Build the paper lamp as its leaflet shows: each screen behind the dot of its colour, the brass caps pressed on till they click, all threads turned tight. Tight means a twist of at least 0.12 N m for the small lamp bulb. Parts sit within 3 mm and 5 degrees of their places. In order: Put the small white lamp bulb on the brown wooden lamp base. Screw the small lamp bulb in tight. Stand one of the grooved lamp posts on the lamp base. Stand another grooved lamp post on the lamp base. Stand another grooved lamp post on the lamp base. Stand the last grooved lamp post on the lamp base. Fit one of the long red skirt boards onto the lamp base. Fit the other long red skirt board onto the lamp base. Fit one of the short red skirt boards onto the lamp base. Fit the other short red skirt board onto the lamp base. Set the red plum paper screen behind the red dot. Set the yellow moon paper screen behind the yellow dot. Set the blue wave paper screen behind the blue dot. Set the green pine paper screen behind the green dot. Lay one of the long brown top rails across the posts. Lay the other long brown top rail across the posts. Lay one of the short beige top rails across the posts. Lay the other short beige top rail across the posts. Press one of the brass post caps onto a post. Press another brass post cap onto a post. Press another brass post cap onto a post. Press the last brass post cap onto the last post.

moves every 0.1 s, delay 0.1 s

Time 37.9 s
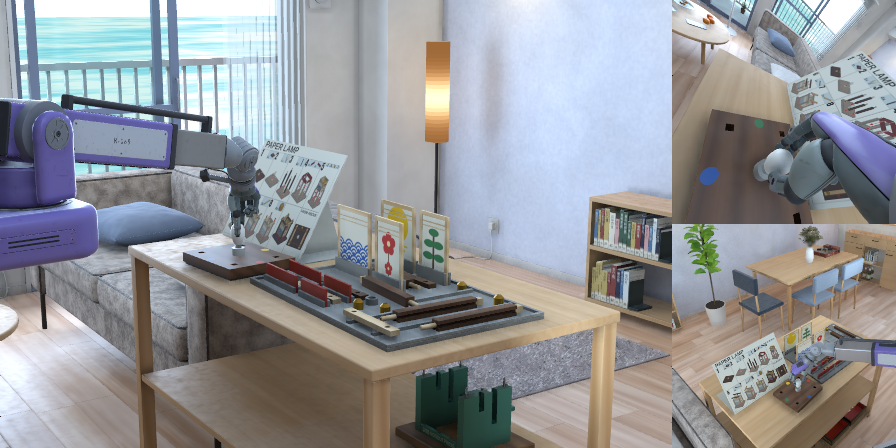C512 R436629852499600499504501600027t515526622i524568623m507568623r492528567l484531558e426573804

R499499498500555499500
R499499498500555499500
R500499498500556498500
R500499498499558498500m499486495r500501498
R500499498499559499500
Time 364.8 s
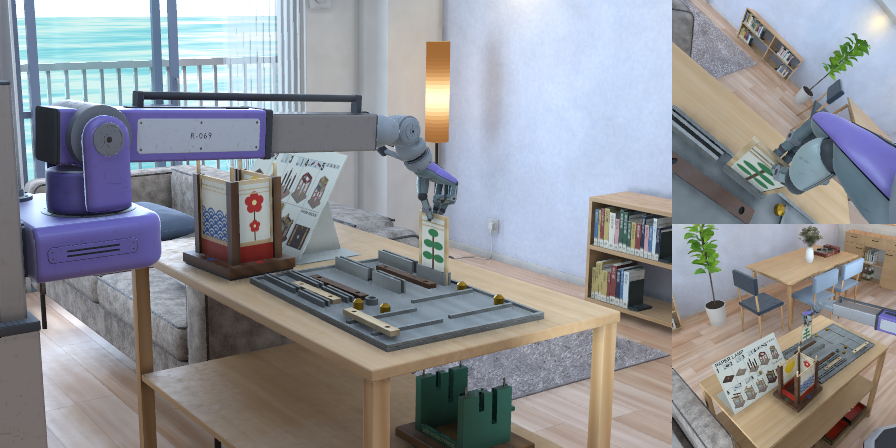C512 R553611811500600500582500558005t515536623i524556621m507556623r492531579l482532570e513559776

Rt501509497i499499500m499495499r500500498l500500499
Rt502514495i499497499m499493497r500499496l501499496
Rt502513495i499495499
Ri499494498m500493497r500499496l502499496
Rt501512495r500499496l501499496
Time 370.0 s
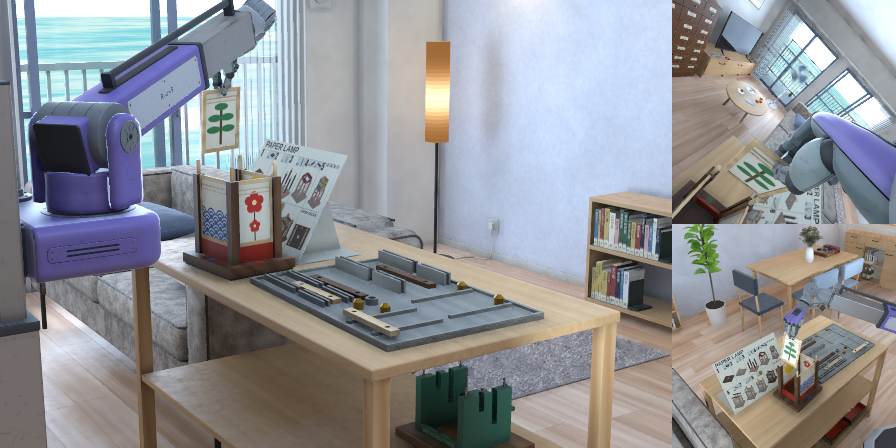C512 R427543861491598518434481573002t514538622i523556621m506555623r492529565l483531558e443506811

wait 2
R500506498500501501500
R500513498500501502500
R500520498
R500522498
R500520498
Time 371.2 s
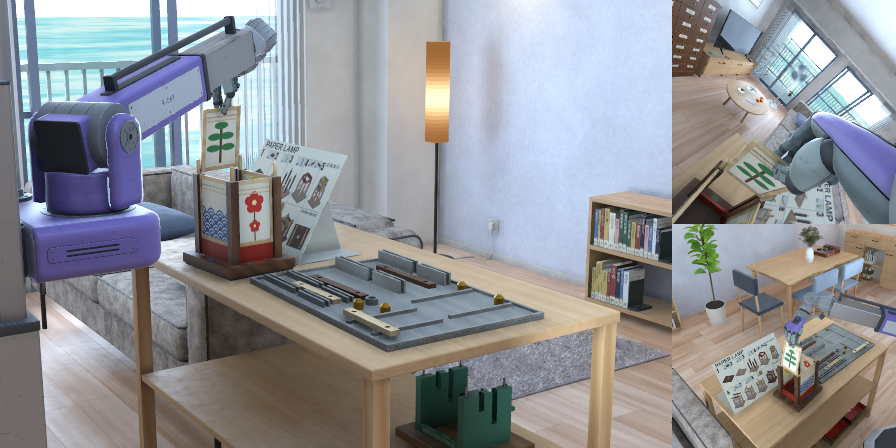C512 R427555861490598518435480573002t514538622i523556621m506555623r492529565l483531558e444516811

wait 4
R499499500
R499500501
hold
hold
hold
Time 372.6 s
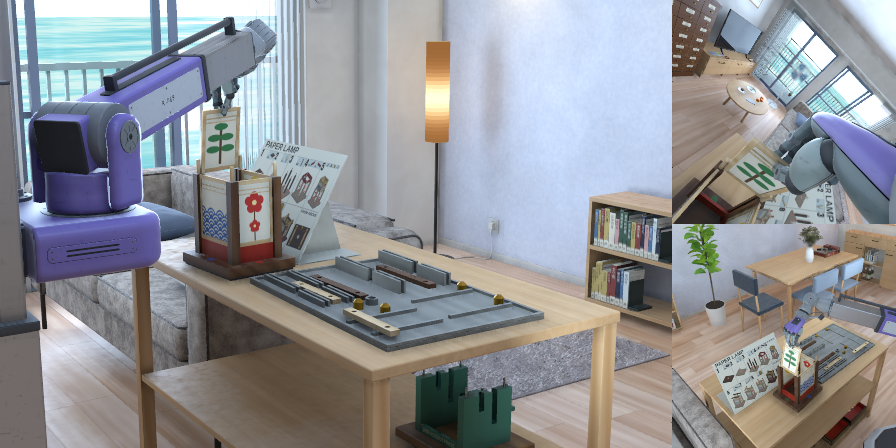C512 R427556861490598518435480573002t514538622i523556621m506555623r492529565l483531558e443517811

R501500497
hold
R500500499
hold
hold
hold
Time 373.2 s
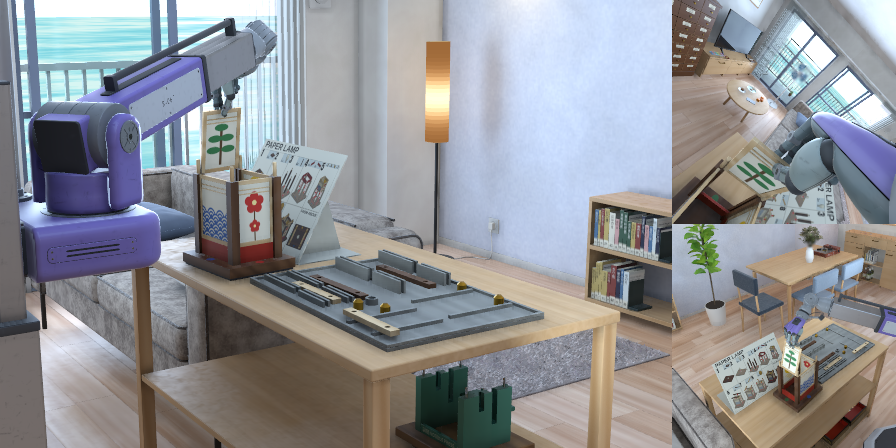C512 R427556861490598518435480573002t514538622i523556621m506555623r492529565l483531558e444518811

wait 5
R499500498500500501500
R500500499499500501500
R502500500499500502500
hold
hold
R500499498500501500500
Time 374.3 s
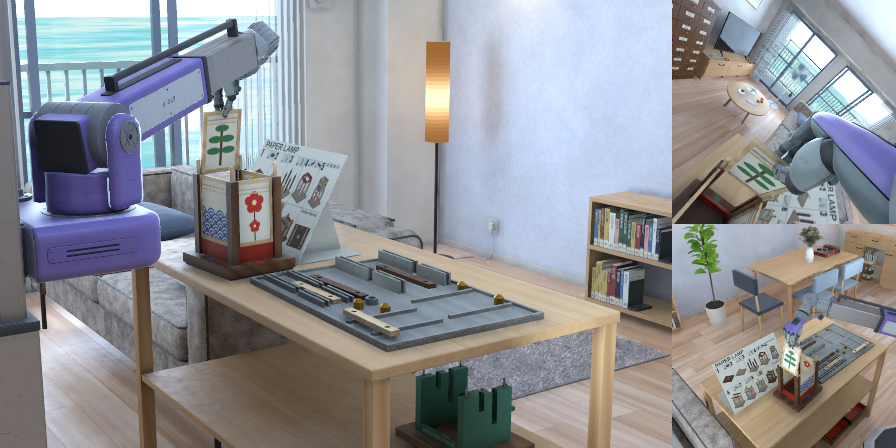C512 R427557861488598517435479574002t514538622i523556621m506555623r492529565l483531558e445518812

R500499498500502500500
hold
R501499499499501501500
hold
R501499500
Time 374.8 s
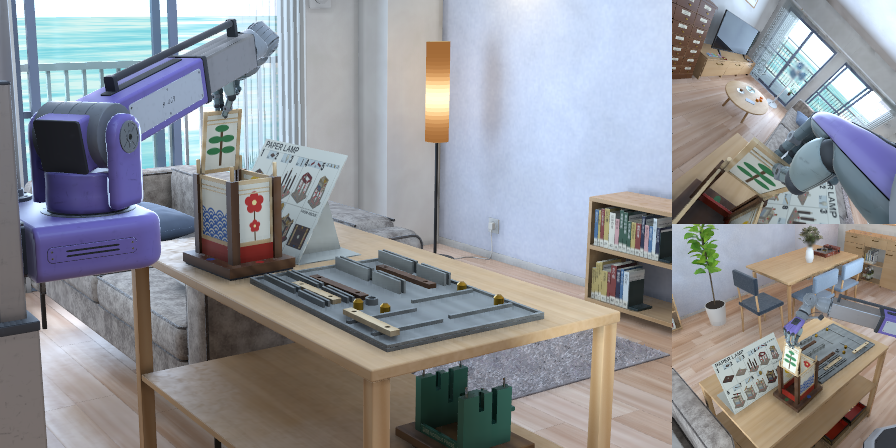C512 R428557861488598516437480575002t514538622i523556621m506555623r492529565l483531558e445518811

hold
R500499499500499500500
hold
hold
hold
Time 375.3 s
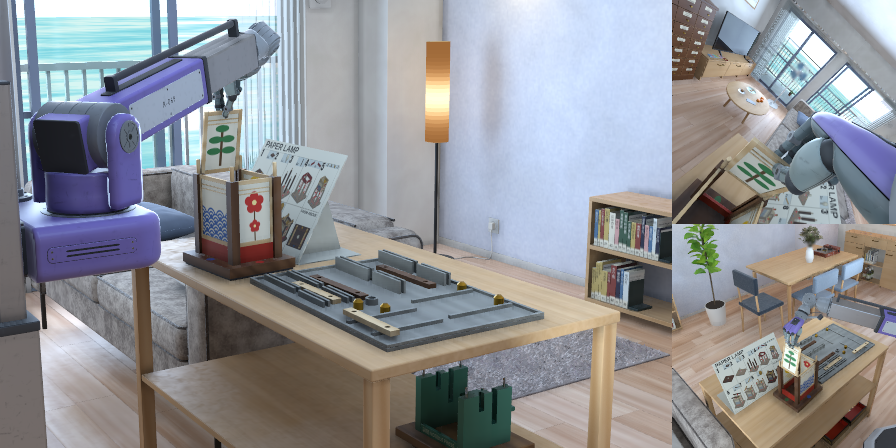C512 R428557861487598516437480575002t514538622i523556621m506555623r492529565l483531558e445518812

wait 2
R499498500499500499500
R498498502498500499500
R497498503497500498500
R496499504497500497500
R496499504497500497500
R495499504496500497500
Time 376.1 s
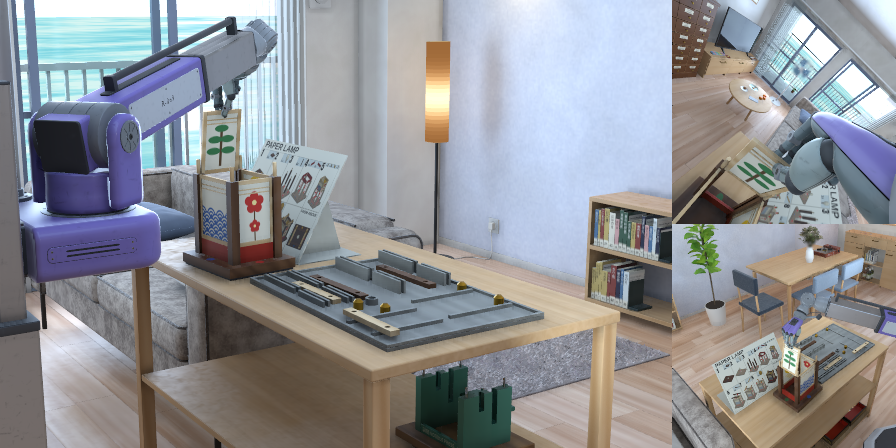C512 R427557863490599512436484575002t514538622i523556621m506555623r492529565l483531558e444517815

R495499504496500497500
R496499504496500497500
R496500504497500497500
R496500504497500497500
R495500504497500498500
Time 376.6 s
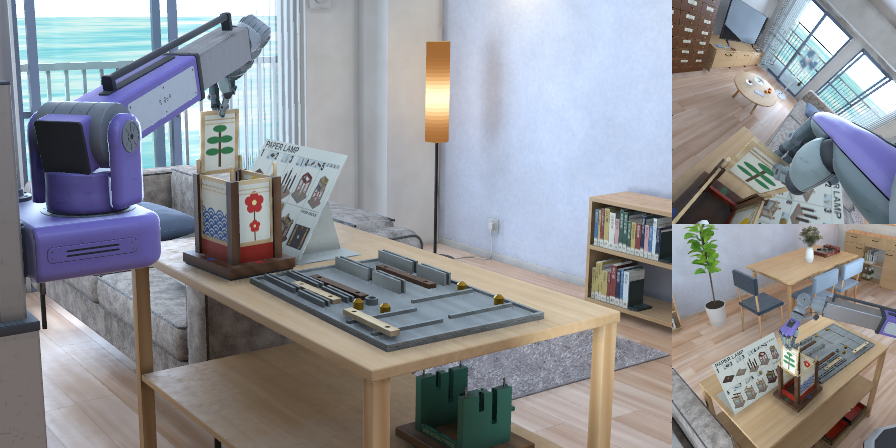C512 R425557865495600506435492576002t514538622i523556621m506555623r492529565l483531558e440514820

R496501504497500498500
R497504503497500498500
R498507502498500498500
R499512500
R499518499
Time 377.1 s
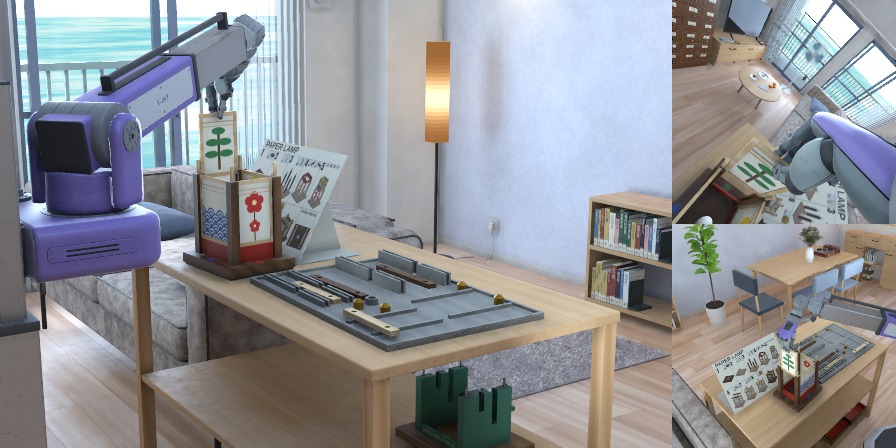C512 R423559867498600501435498576002t514538622i523556621m506555623r492529565l483531558e437515824

R500523499
R500528499500500500500
R501533499
R501537499
R501539499500500500500
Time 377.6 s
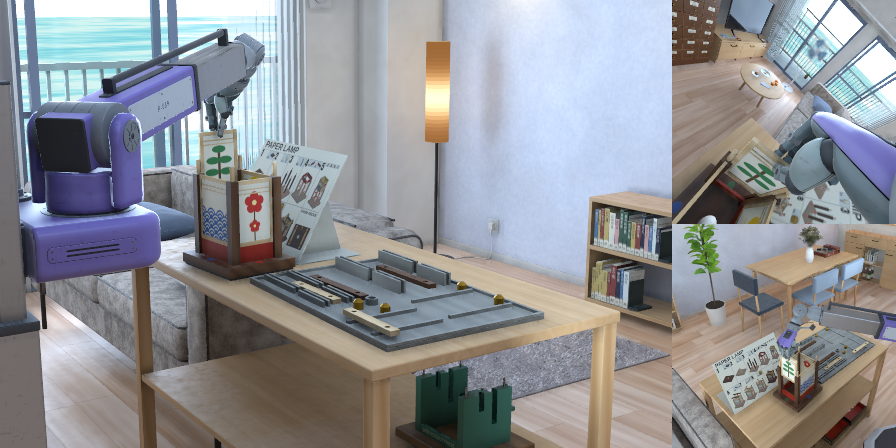C512 R423572867499600500435499576002t514538622i523556621m506555623r492529565l483531558e437525824

R500539499
R500537499499500500500
R500533498
R501525498500500500500
R500517498
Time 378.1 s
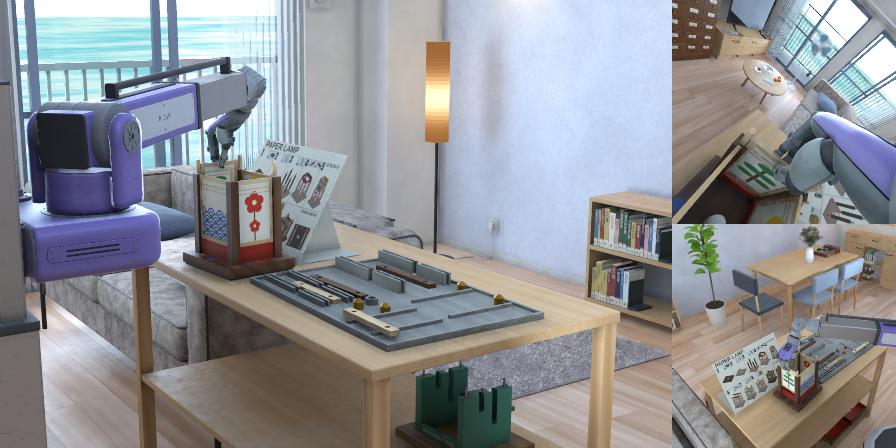C512 R424591868498600499435500576002t514538622i523556621m506555623r492529565l483531558e437542825

R500509499
hold
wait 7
Rt500504499i500498499m500498499r500500499
Rt501500500i500501500m500501500r500500499l499500500
Rt500499500r499500500l500500499
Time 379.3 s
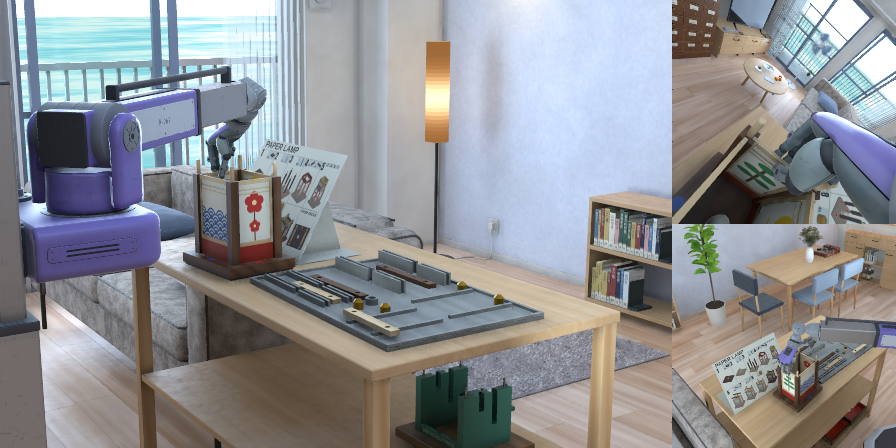C512 R424596867498600500435499576002t514538622i523556621m506555622r492529565l483531558e437546825

Rm500501500r499500500l501500500
Rt500499500i500501501m500501500r500500501l501500500
Rt500499500m500501500r501500500
Rt500495500i500505501m500505500l500500501
Rt500496500m500506500r500500504l500501505
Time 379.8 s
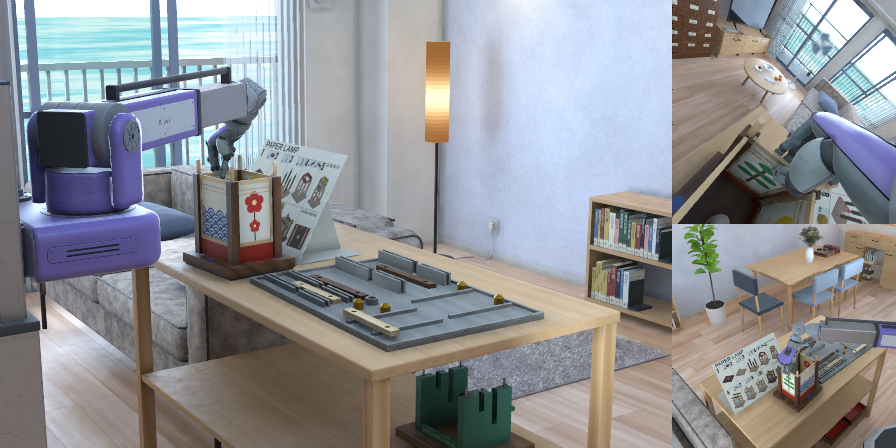C512 R424596868498600500435499576006t514536622i524558622m506557623r492529566l483530557e438546825

Ri500504501m500506500r499499506l500500505
Rt501499500r499502509l500501509
Rl500501505
Ri500501500r499502505l500501505
hold
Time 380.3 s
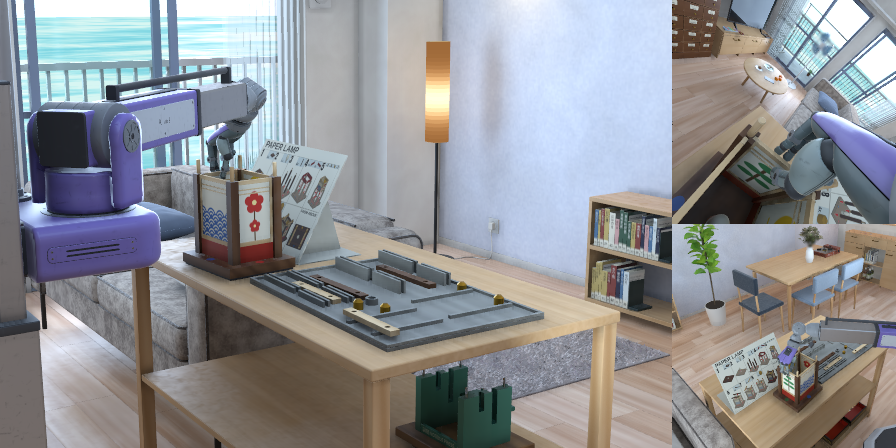C512 R424596868498600500435499576016t515532622i524562623m506563623r492530575l483531566e438546825

Rr500501502l500501502
Rl500501502
Rl500501502
Rl500500502
R501497498t500498500i500502500m501501500
R503487496500502500500t500495500i500505500m501505500
R507476492500504500500t500492500i500510500m500508500
R512472486500508500500t500493500i500507500
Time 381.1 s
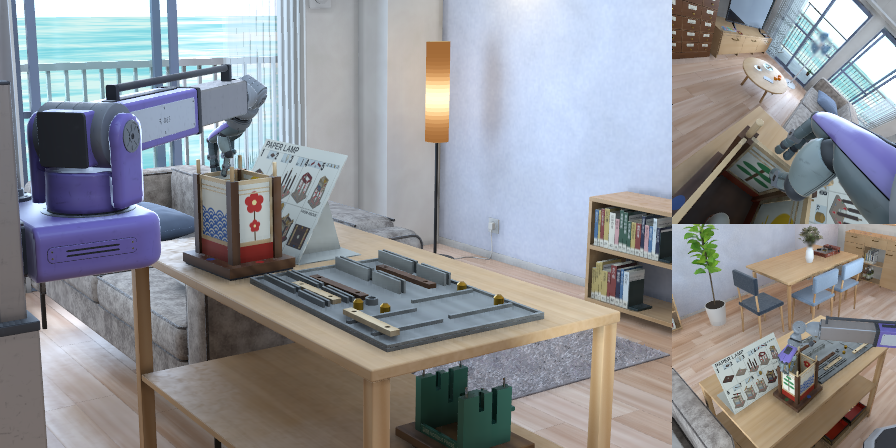C512 R424593867498600500436499577022t515529622i523566623m507567623r492532578l482532570e438545824

R518473481500512500500
R523478476500515500500
R526482472500518500500
R528486470500519500500
R529488469500519500500
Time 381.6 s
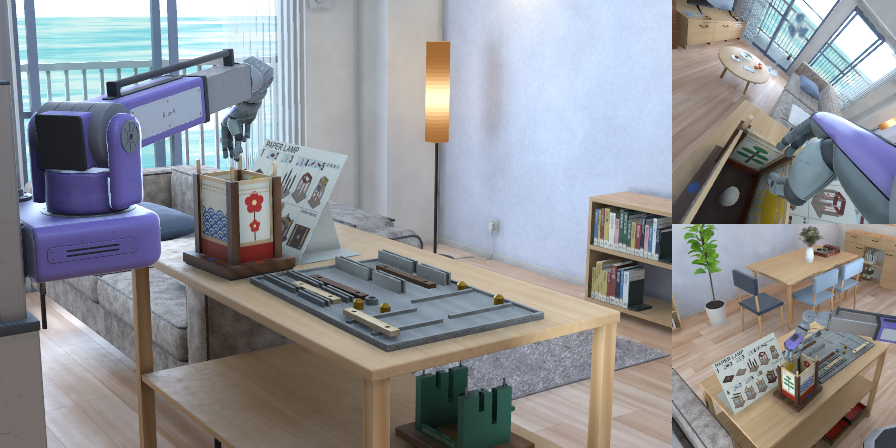C512 R435582857498600500456499590033t515523622i524572623m506572623r492532578l482532570e442535812

R530490469500519499500
R530490469500520499500
R530491469499520499500
R529493469499519499500
R530497469500519499500
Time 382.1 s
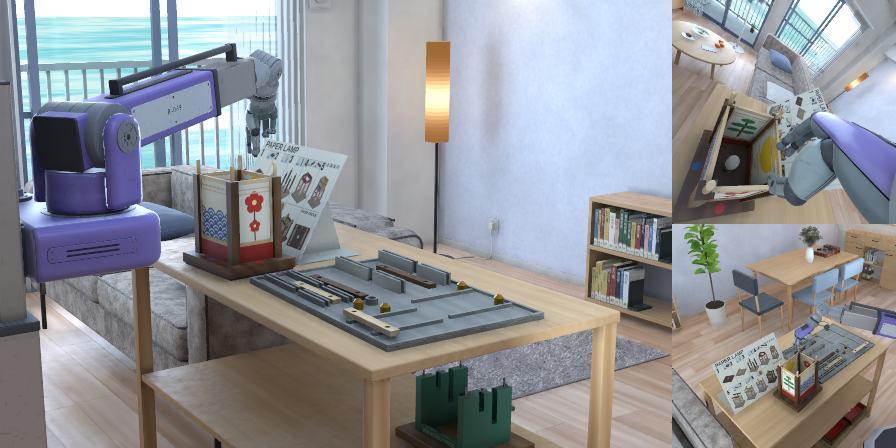C512 R449578842498600500488500599033t515523622i524572623m506572623r492532578l482532570e446531794

R530503470500520499500
R529513470500519500500
R528522471499519500500
R528531471499518499500
R528537471499518499500
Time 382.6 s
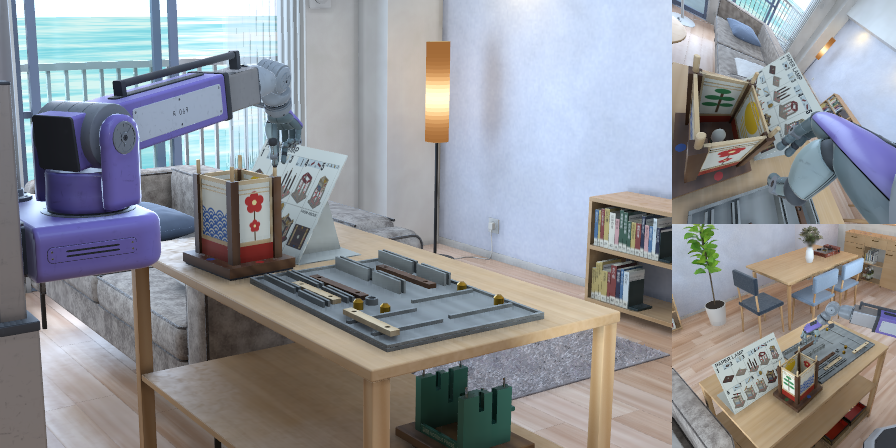C512 R464584828498600500521500598033t515523622i524572623m506572623r492532578l482532570e449535779

R527540471499518499500
R527541472499518499500
R527542471500518499500
R527541472500518499500
R528542471499519499500
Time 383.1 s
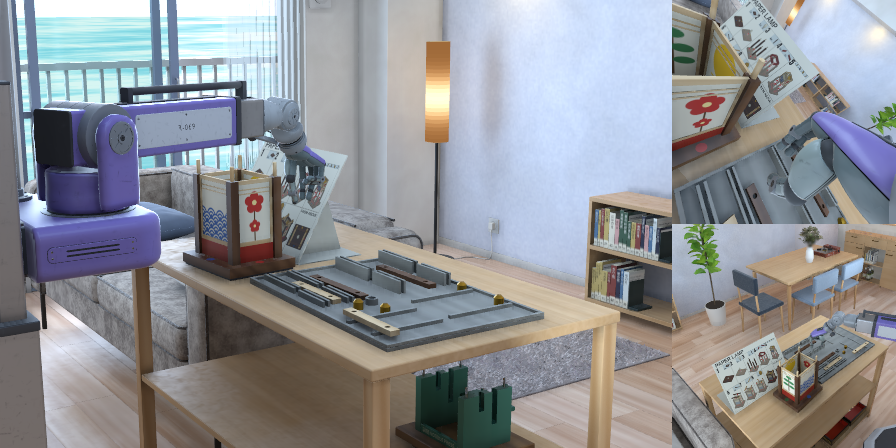C512 R478603815499600500549500587033t515523622i524572623m506572623r492532578l482532570e453551769

R527542472499518499500
R527542472499518499500
R526541473499518499500
R525540475499516499500
R521538478500514499500
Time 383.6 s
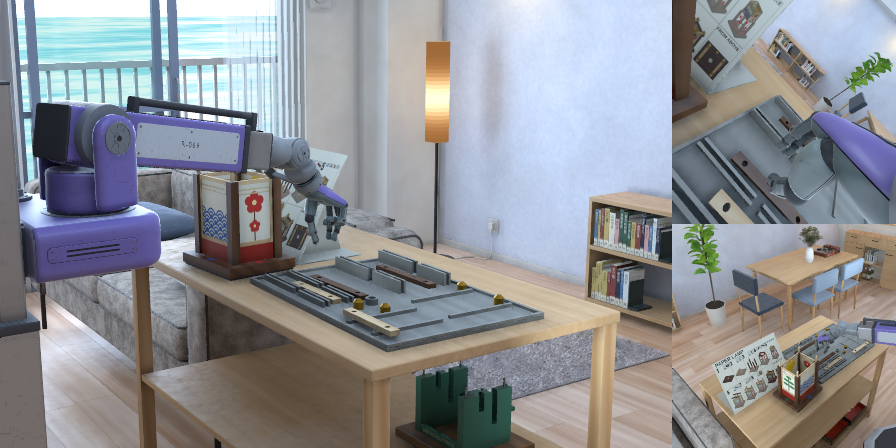C512 R491624802499600500573501568033t515523622i524572623m506572623r492532578l482532570e457567761

R515535483500510500500
R510530488499507500500
R506518494499504500500
R502507497
hold
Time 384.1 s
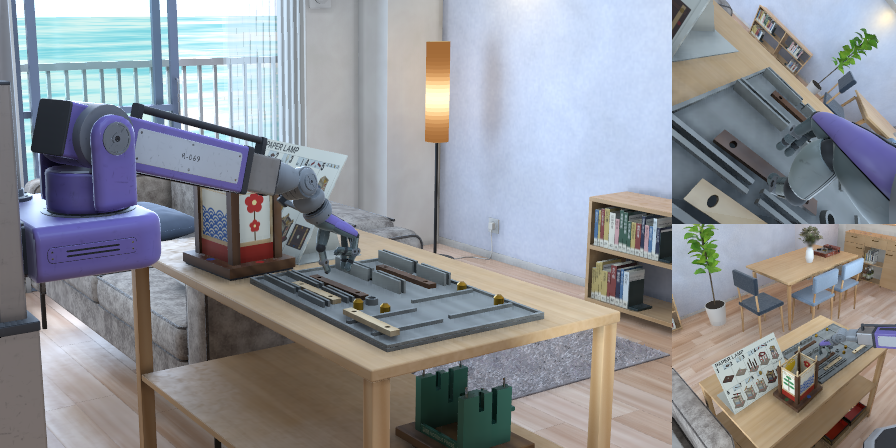C512 R497638796499600499582501557033t515523622i524572623m506572623r492532578l482532570e461580759

hold
hold
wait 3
R501509499
R501518500
R501523500
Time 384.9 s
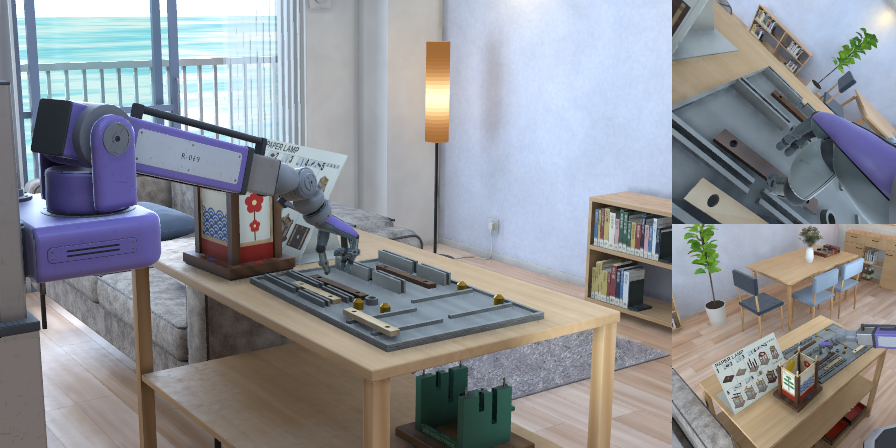C512 R497639796499600499582501557033t515523622i524572623m506572623r492532578l482532570e461581759

R500519499
R500512499
R500504499
hold
Rt500502500i500497500m500499500
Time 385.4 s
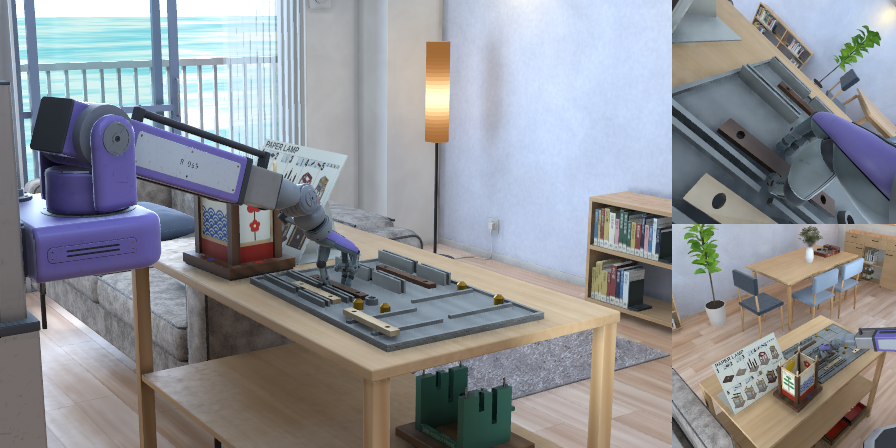C512 R497647796500600499582501557033t515523622i524572623m506572623r492532578l482532570e461588759

Rt500505500i500493500m500496500
hold
Rt500505500i500493499m500496500
Rt500504500i500493499m500496500
Rt500504500m500496500
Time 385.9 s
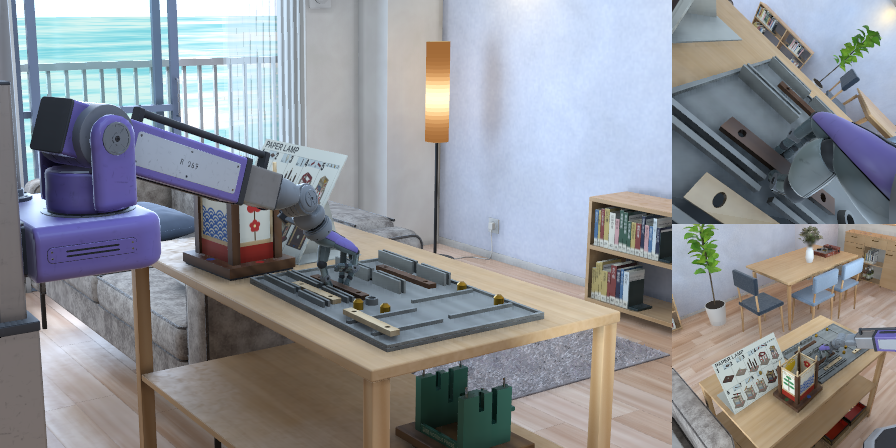C512 R497647796499600499582501557023t515528622i524564623m506567623r492532578l482532570e461588759

Rt500499500i500501500m500496500
Rm500496500
Rm500496500
Rt500501500m501500500
Rt500507499i500498500m500499499r500499499
Rt501512497i499496499m500497498r500499496l501500497
